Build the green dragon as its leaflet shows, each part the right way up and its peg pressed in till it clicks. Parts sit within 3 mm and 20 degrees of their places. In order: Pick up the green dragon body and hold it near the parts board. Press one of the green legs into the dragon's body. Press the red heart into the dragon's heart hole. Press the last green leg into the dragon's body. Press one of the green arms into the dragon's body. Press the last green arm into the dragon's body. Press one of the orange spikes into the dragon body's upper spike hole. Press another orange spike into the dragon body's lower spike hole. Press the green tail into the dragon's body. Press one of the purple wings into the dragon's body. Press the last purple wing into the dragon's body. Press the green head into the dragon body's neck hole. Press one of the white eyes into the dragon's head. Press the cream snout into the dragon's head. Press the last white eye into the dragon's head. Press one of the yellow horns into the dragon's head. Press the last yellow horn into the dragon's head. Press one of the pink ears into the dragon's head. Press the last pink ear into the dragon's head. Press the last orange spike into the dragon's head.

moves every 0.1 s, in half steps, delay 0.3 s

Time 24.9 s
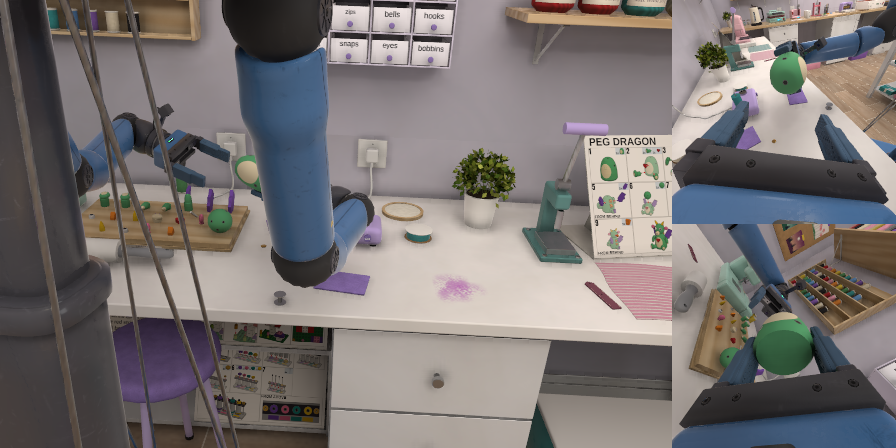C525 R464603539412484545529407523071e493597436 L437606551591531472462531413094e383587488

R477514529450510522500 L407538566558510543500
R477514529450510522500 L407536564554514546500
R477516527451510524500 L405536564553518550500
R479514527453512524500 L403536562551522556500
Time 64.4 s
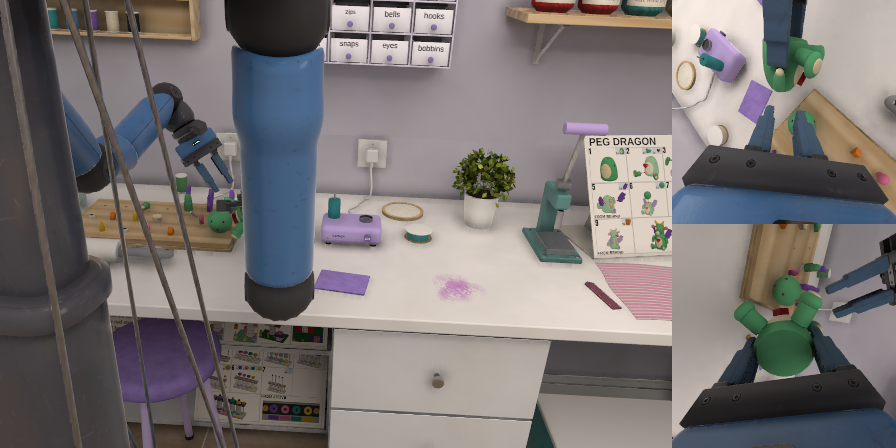C525 R458629545467553578467416543072e485601419 L439620562553584488422544456029e392584491

R500490502477532559500 L431520543525512519500
R500492502477530559500 L429520541525512521500
R500492504477532559500 L428520539523512521500
R500492502475532560500 L430520539523514521500
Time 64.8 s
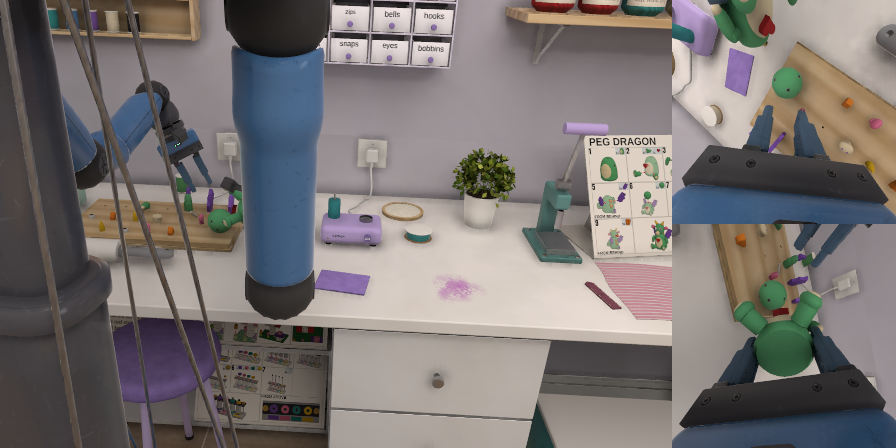C525 R459628546463551578515420559072e485601420 L424625571541591500413539470032e389584493

R500492502475530560500 L430518539523516525500
R500492502475528560500 L428520537524518529500
R500492502475528560500 L428522537524518529500
R502492502473528560500 L430524537522516528500
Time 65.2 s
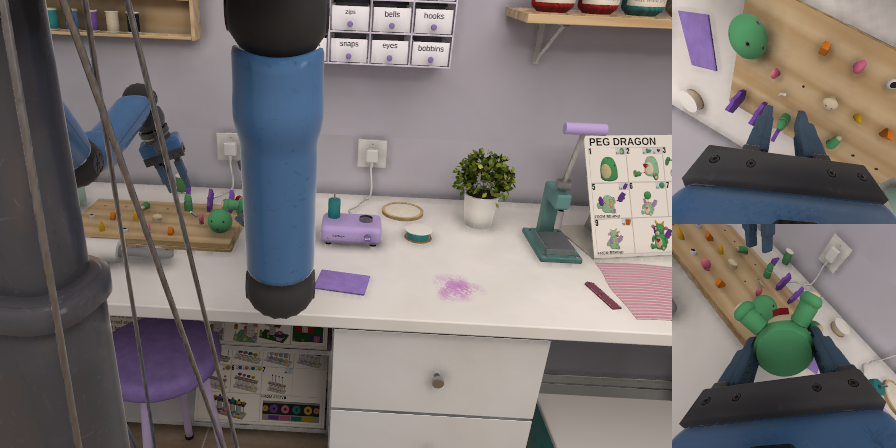C525 R459626546460548578561450562072e485601421 L408629581527595513405529486032e386583494

R502492502473528560500 L436528534519510522500
R500492502473528558500 L443528531518506516500
R500492502474526554500 L458522521513502510500
R500492502476522549500 L475514511509500505500
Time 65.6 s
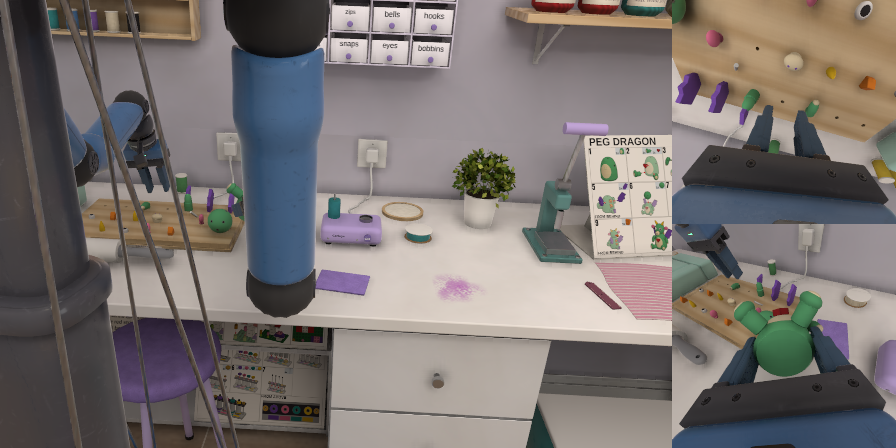C525 R459625547455544578586497551071e486601421 L392635589510596527400509502032e384584494

R500494502482516536500 L490506503
R500494500491510523500 L498502500502500502500
R500496500497504510500
hold
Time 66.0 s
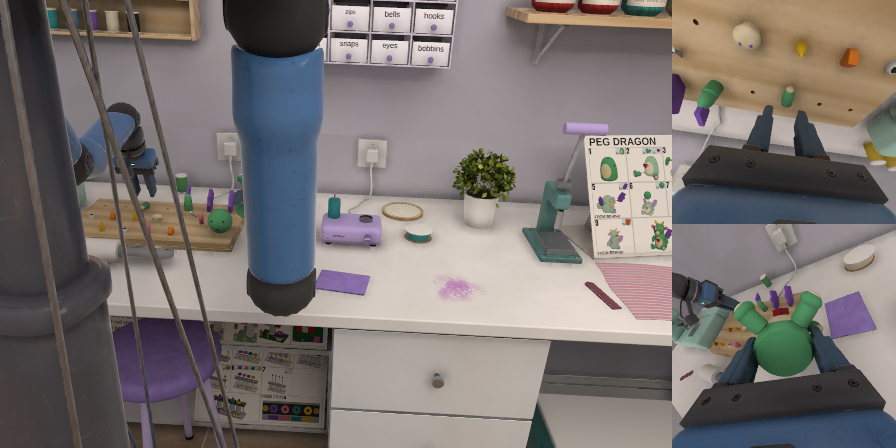C525 R459624548453541578586542530071e486601422 L383640594503593536400500506032e382584493

R500496498500500500500
R500496498
hold
L500500498
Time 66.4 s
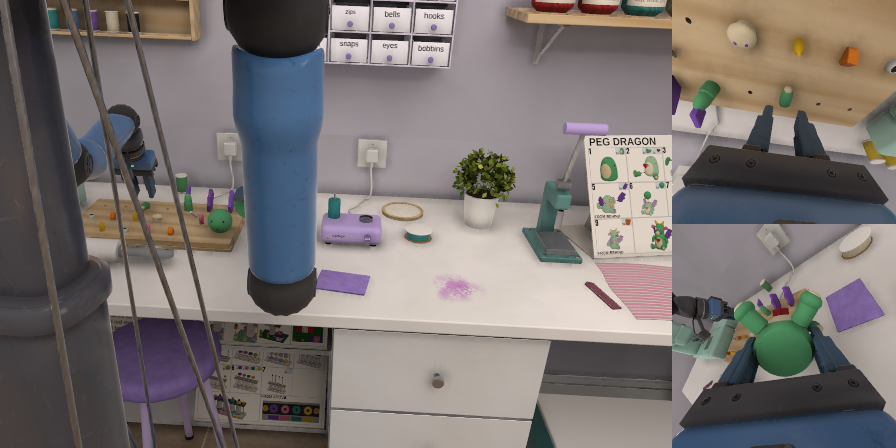C525 R459624548452540578582552524071e486601422 L383640595502593537400500506032e382584493

L500506498
L500514498
L500524498500498498500
L500530498
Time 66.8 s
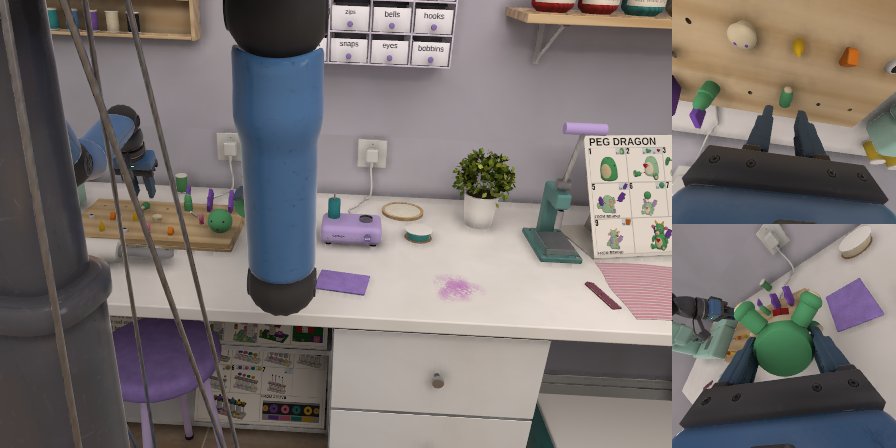C525 R459624548452540578582552523071e486601422 L383640595502593537400500506032e382584493

L500526500
L500518498500500500468
L500508498
hold
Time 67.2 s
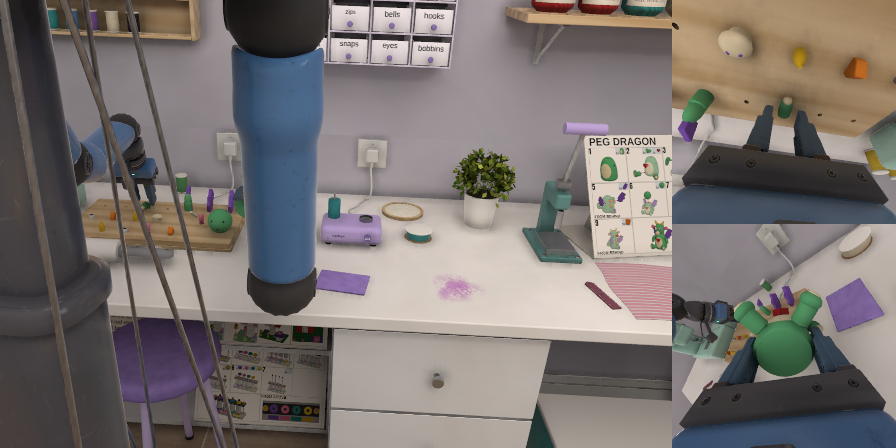C525 R459624548452540578582552523071e486601422 L383646594502593537400501505032e381584493

hold
hold
hold
hold
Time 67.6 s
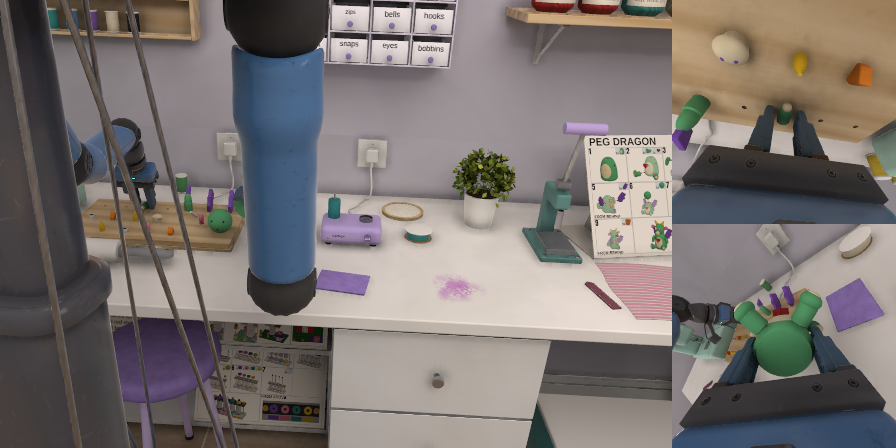C525 R459624548452540578582552523071e486601422 L383648594502593537400501505022e381584493

L500494500
L500486500
L500474498
L502466498
L511462491499494494500
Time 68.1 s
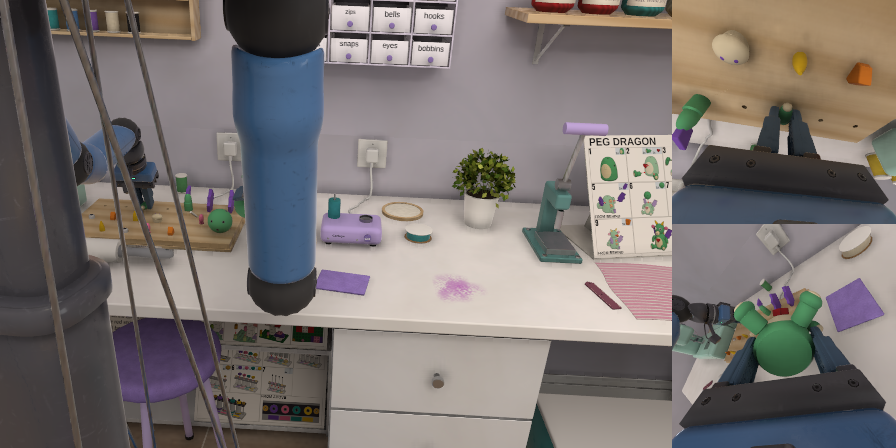C525 R459624548452540578582552523071e486601422 L383648594502593537400501505017e381584493

L526460481496488484500
L552460465493480473500
L574462450487472461500
L589462439484466454500
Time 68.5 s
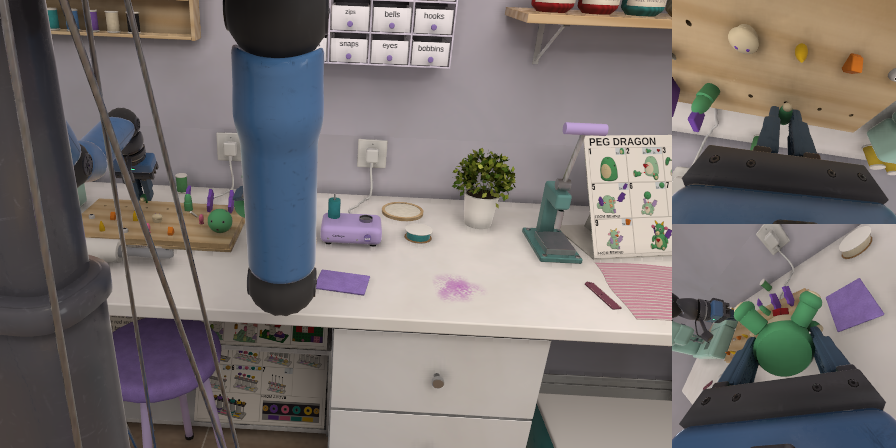C525 R459624548452540578582552523071e486601422 L383641594503593537400502503017e382585492

L596462432482466450500
L602462427477468448500
L602460427476470451500
L598458425474472453500
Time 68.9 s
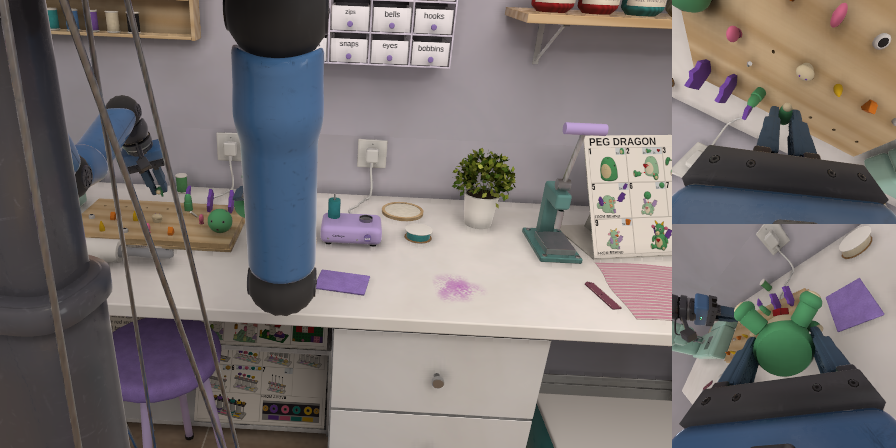C525 R459624548452540578582552523071e486601422 L398632584521592532406528482017e383589486

L597456423472474453500
L594460428471478457500
L587468437473482465500
L571482453481488474500
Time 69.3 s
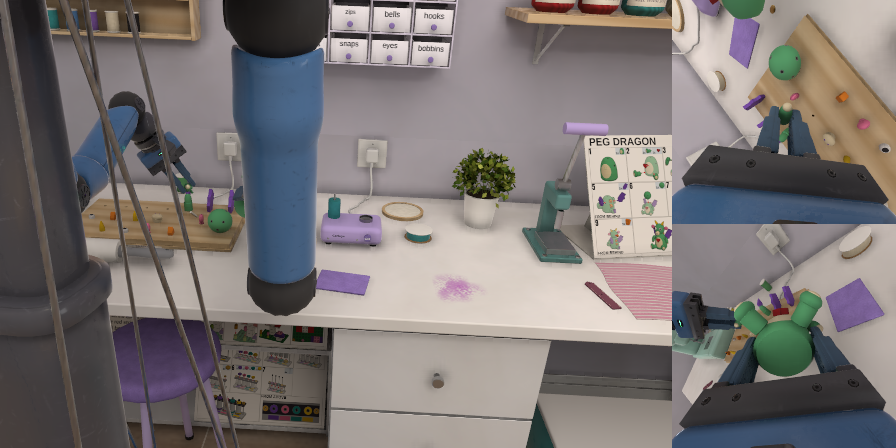C525 R459624548452540578582552523071e486601422 L420623568547585524428553454017e385593476

L553496469488492483500
L534504484
L519506494
L508504499500500498500
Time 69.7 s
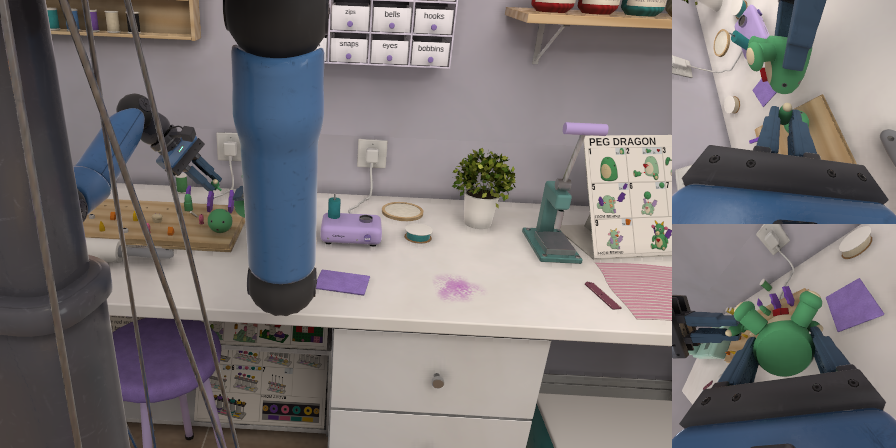C525 R459624548452540578582552523071e486601422 L439617554565574517451558435017e387596469

hold
hold
L504502500
L508506499500502500500
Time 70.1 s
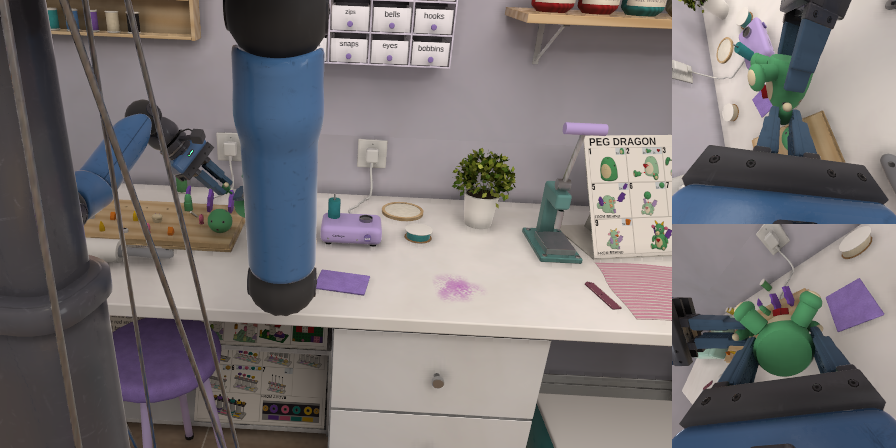C525 R459624548452540578582552523071e486601422 L444618552567572517454558433017e388597467

L512506499500502498500
L512506499
L510504497
L508504497
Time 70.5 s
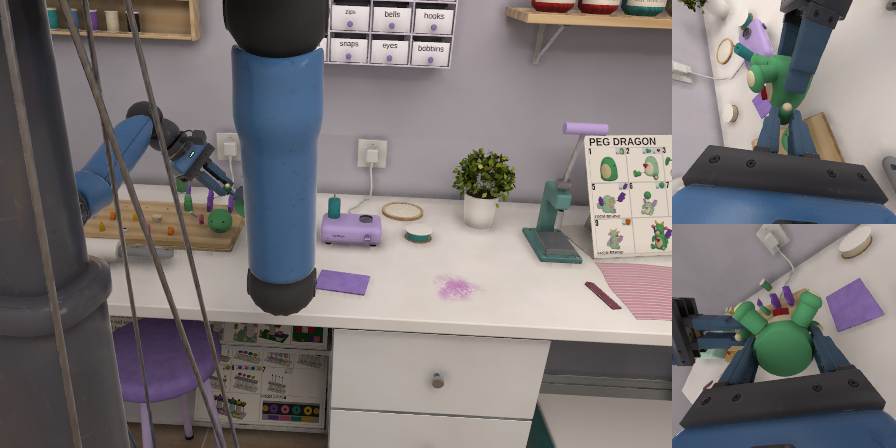C525 R459624548452540578582552523071e486601422 L445619552568572516454558433017e388597467

hold
hold
hold
L502500500
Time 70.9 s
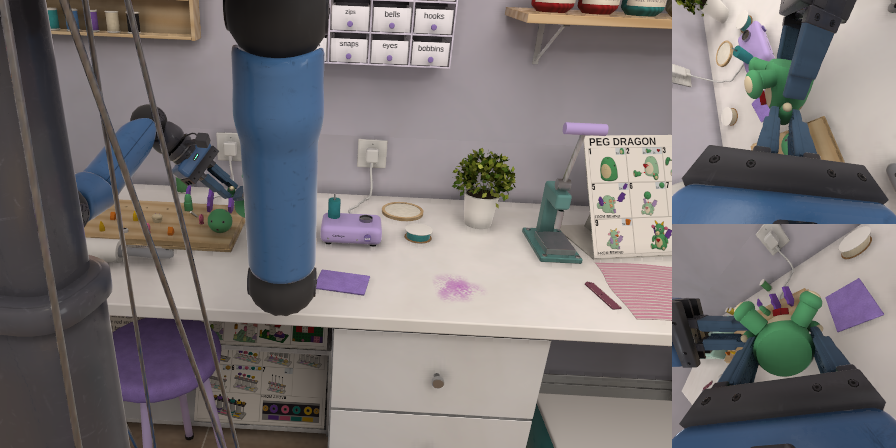C525 R459624548452540578582552523071e486601422 L447620552568571516454559433017e388597467

L506502499
L510504499
L512506499
L516506498
L518506496
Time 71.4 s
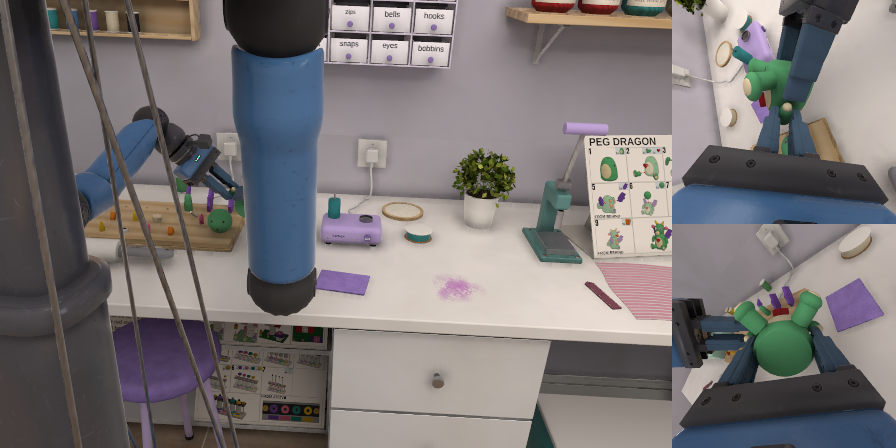C525 R459624548453540578582552523072e486601422 L448621552568571516454559433017e389597467

L518506496
L520508496
hold
hold
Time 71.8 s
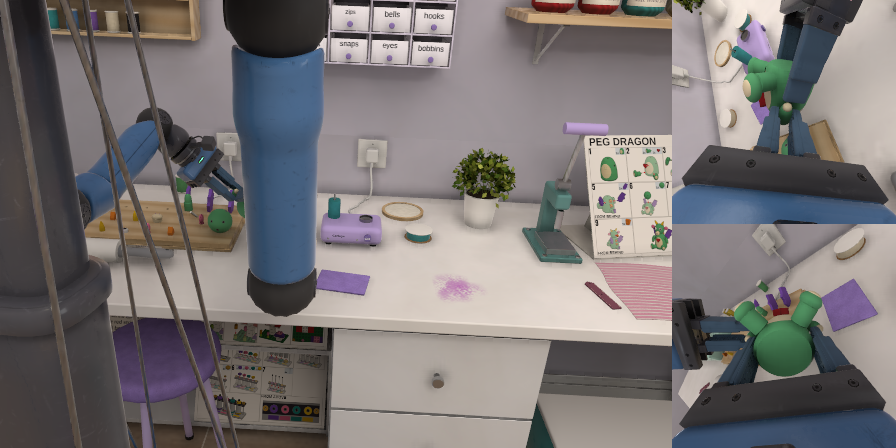C525 R460625548454541579583551521072e486601422 L450621552568572516454558433017e389597467

hold
L506500497500500500500
L500498498500498500500
L494496499500498502500
L492494499502498502512
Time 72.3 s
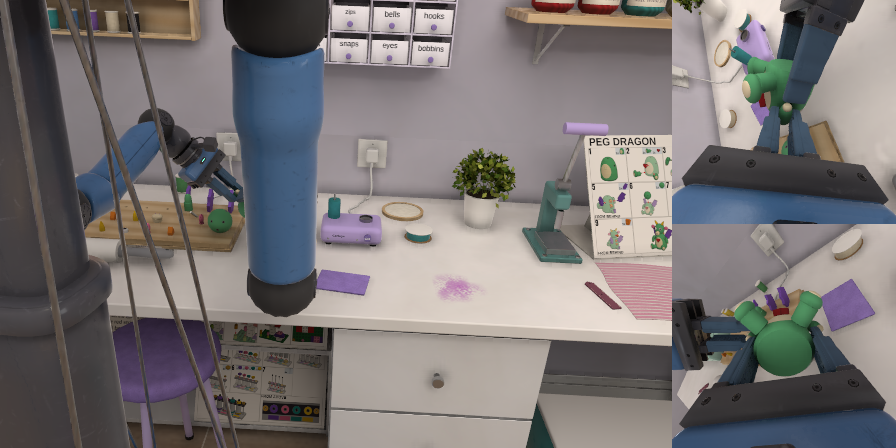C525 R461625548455542579584551521071e486601421 L450622552567572517454558433017e389597467

L494496499502498502500
hold
hold
hold
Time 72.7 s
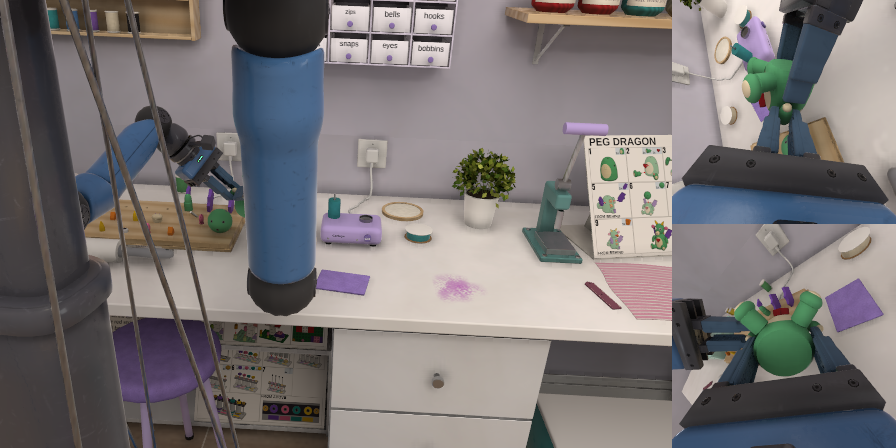C525 R459624548452540578582552523071e486601422 L448621552566573518454558433017e389597466

hold
hold
L492494501
L484488502
R500498498502500500500 L472482503
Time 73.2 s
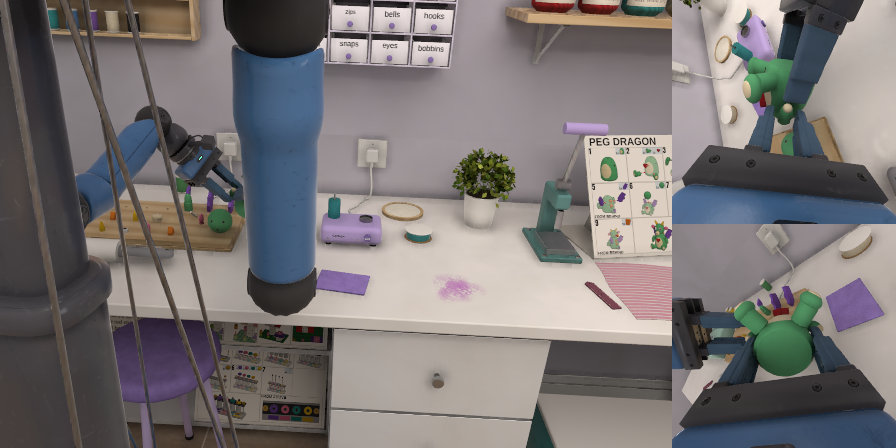C525 R459624548452540578582552523071e486601422 L448621552566573519454558433029e389597466

R500498498505498495500 L462478505500502502500
R500498498512490482500 L460484505503504506500
R500498498518484470500 L466492504505506509500
R501498496527478456500 L474504503507508511500
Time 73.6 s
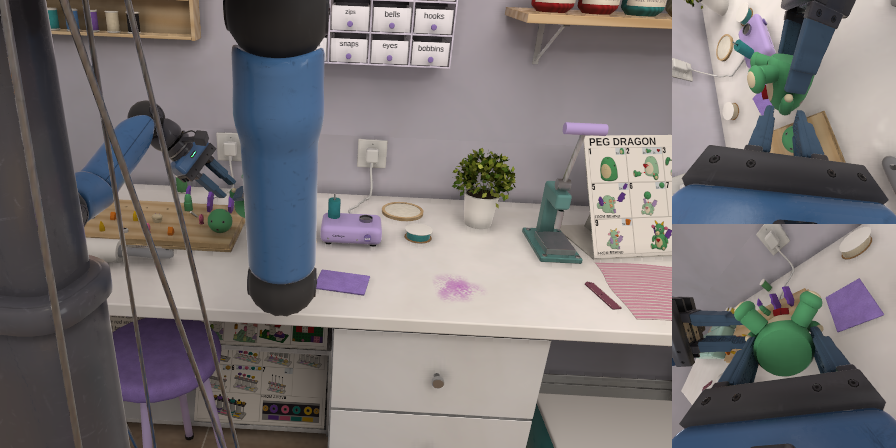C525 R459624548452540578583551524071e486601422 L443618552566573519454558433029e388597466

R501498496532472448500 L480510502508510513497
R501498496533470443500 L480514500508510515500
R500498496535470441500 L480514502508512517500
R499498494537470441500 L480514502508512517500
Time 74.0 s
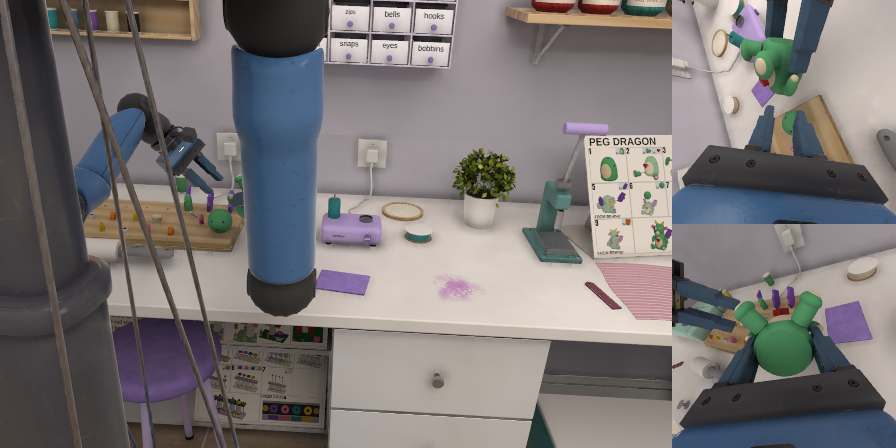C525 R459624548452541578588522542071e486601422 L437617554561577519447558438029e387597468

R499498494535470441500 L482514500508512517500
R501500494535470441500 L482514500508512517500
R501498496535468441500 L482514500506512517500
R501498496535468441500 L480512502506512515500
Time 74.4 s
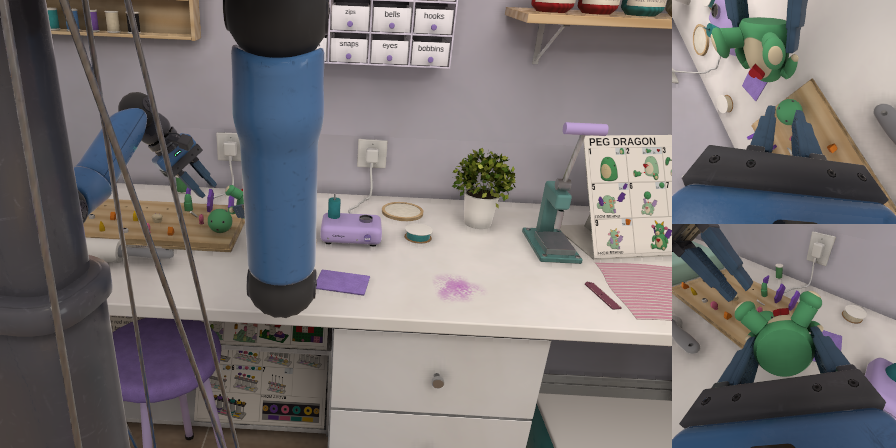C525 R459624547453541578574470560071e486601421 L432620554553583518434554447026e387596469

R500498496535470441500 L480512502506512515500
R499500494535470441500 L480512502506512515500
R500498496535468441500 L482512500506512515500
R501498496533468441500 L482512500506512515500
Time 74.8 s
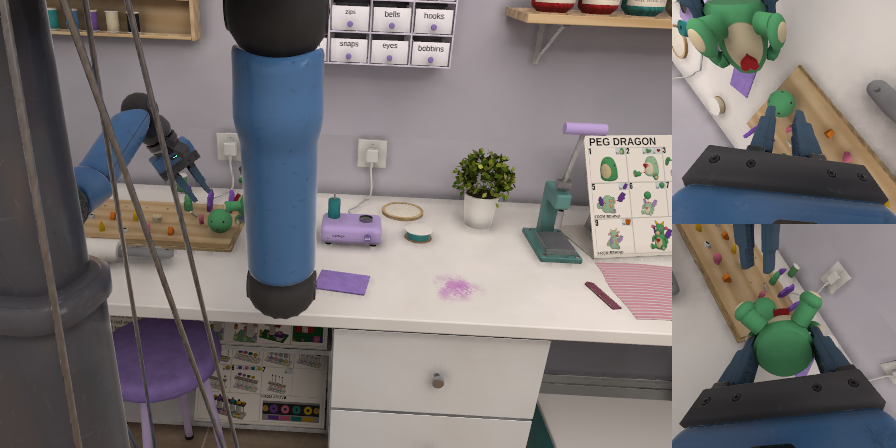C525 R459625546453542578535428560071e486601420 L428624555544588518423547457026e387596469

R501498496533468441500 L482514502504512516500
R501500496533468443500 L480512502504512516500
R501498496535468441500 L480512500504512516500
R499498494535468441500 L480512500504512516500
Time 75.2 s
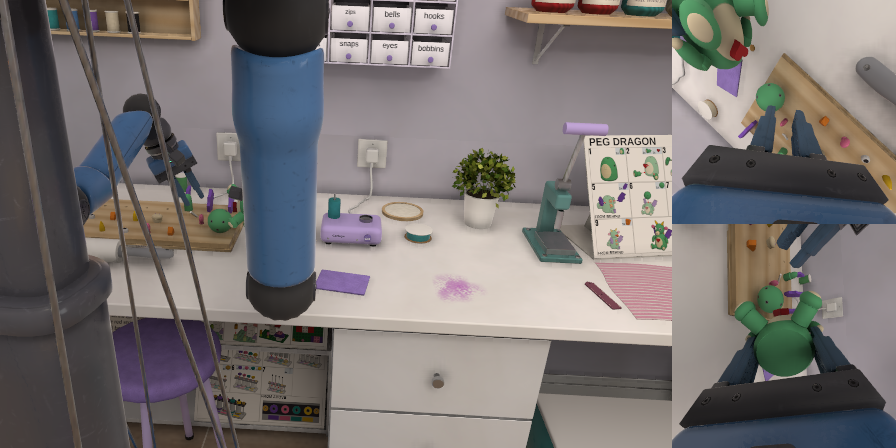C525 R459625545454544577484410541071e486601420 L424627555535592518415540466026e388596469

R499498494535468441500 L480512500502514516500
R501498496533468441500 L480512500502514516500
R501498496533468441500 L480512500502514516500
R500500496533468441500 L482512500502514516500
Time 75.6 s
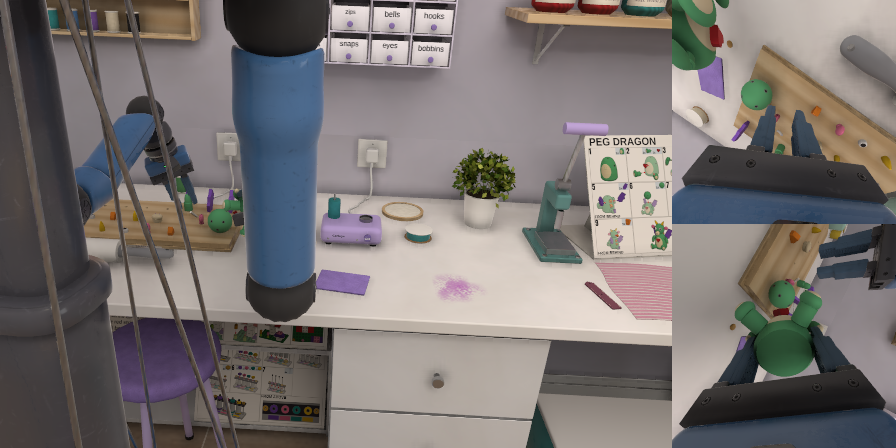C525 R459625544455544577438422509071e486601419 L419630556526595518408530476026e388596470

R499500494533468441500 L482512502502512516500
R501498494533468441500 L482514500502512516500
R501498496533468441500 L482514500502514516500
R500498496533468441500 L482516500502514514500
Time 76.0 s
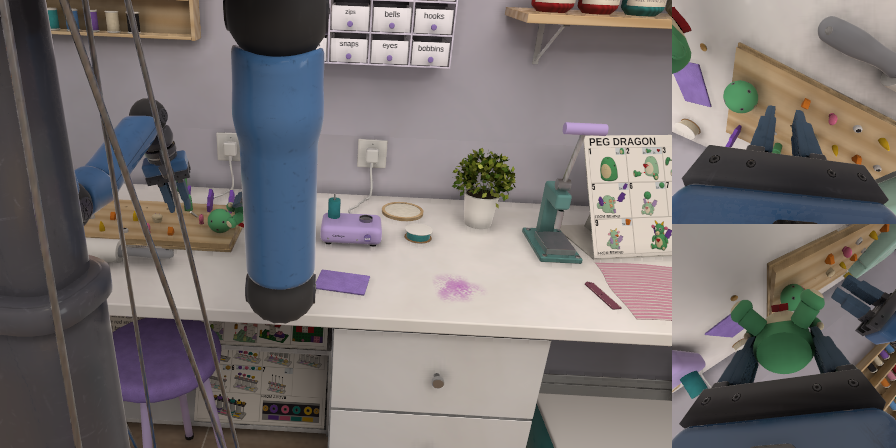C525 R460626544456545578413459474072e486601418 L415633556516597517403518486026e389596471

R500498496533466441500 L482516502502514514500
R500498496531468444500 L484516502501514512500
R501498496528472450500 L486514502501512510500
R501498496522480463500 L488512499501508508500
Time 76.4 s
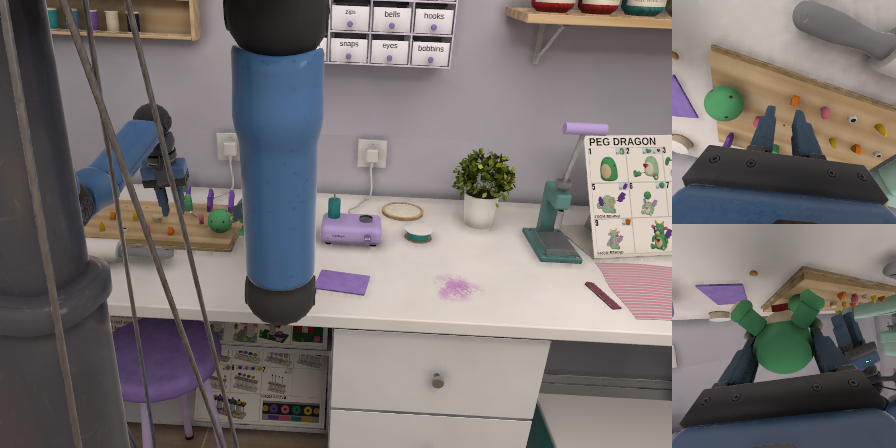C525 R460626543457546578415509448072e486601417 L411636556507598517400507497026e389595471

R500498498513486478500 L494508499501504506500
R500498498507494489500 L498502498500502502500
hold
hold
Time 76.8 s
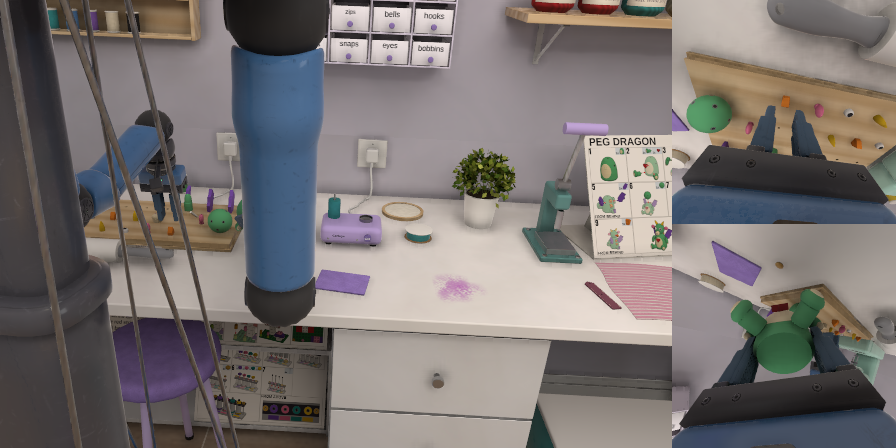C525 R460626542458546578436545439072e486601416 L408639557501598517400500505026e389596470

hold
L500506500
L500516500
L500528498
L500534498
